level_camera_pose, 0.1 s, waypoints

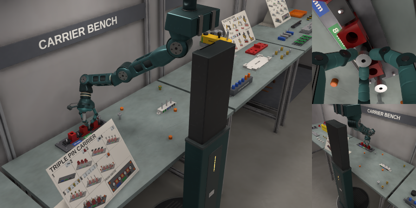R -405 1102 1621, -1 100 0, 11 0 99, 24, tips 0 -21 150, 17 10 150, -18 10 151. Base. Camera 1174, -1 52 85, 100 1 0
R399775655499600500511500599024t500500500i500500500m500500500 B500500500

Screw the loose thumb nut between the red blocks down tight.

R399776655500600500515500599006t500517492i479488487m523487487
